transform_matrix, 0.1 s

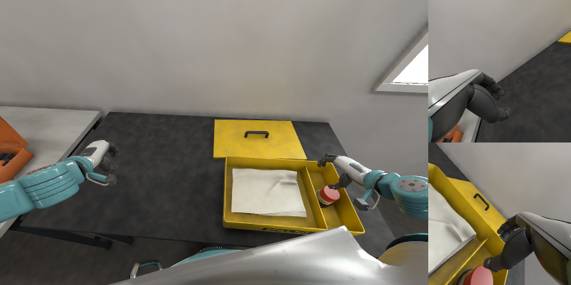R 291 -462 136, 21 -1 -98, 97 -7 21, 64, tips 15 7 124, 21 86 125, 4 86 125. L 462 257 193, 29 0 -96, -96 0 -29, 31, tips 15 -24 124, 21 -70 125, 4 -70 125. Base. Head -11 50. Camera 114 -15 635, 62 -13 -77, -20 -98 0
right matrix: 0.071 0.974 0.214 0.291 0.997 -0.070 -0.013 -0.462 0.002 0.214 -0.977 0.136; gripper: 0.064; thumb: 0.015 0.007 0.124; index: 0.021 0.086 0.125; middle: 0.004 0.086 0.125
left matrix: 0.000 -0.956 0.294 0.462 -1.000 0.001 0.002 0.257 -0.003 -0.294 -0.956 0.193; gripper: 0.031; thumb: 0.015 -0.024 0.124; index: 0.021 -0.070 0.125; middle: 0.004 -0.070 0.125
base: 0.000 0.000 0.000
head: -0.200 0.880

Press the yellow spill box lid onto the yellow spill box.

right matrix: 0.120 0.975 0.184 0.340 0.993 -0.119 -0.018 -0.443 0.005 0.185 -0.983 0.134; gripper: 0.063; middle: 0.004 0.087 0.125
left matrix: -0.001 -0.956 0.294 0.462 -1.000 0.002 0.002 0.257 -0.002 -0.294 -0.956 0.193; thumb: 0.016 -0.024 0.124; index: 0.021 -0.069 0.125; middle: 0.004 -0.069 0.125
